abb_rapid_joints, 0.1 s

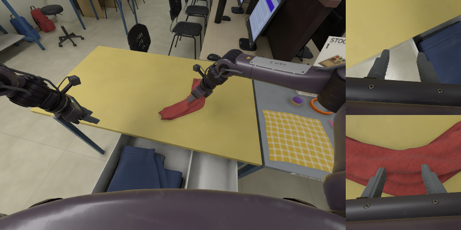R joints 91 35 -107 82 -49 3 91, 620 -111 202, 29 31 -91, 74 -67 1, 60. L joints 80 88 -76 121 -74 5 80, 430 324 289, 25 -23 -94, -69 -72 -1, 47. Torso joints 694. Base. Head 0 55. Camera 127 1 739, 57 0 -82, 0 -100 0
T_ROB_R: MoveAbsJ [91.4,34.8,-107.3,81.6,-48.7,3.0,90.7], vmax, fine, tool0;
T_ROB_R: g_MoveTo 59.9;
T_ROB_L: MoveAbsJ [79.5,87.6,-75.6,121.0,-73.5,4.7,80.5], vmax, fine, tool0;
T_ROB_L: g_MoveTo 46.5;
Set_torso [694.1];
Set_base [0.0,0.0,0.0];
Set_head [0.0,55.1];

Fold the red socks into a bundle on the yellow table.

T_ROB_R: MoveAbsJ [90.5,34.6,-107.4,81.1,-48.0,2.7,90.3], vmax, fine, tool0;
Set_base [0.0,0.1,0.0];
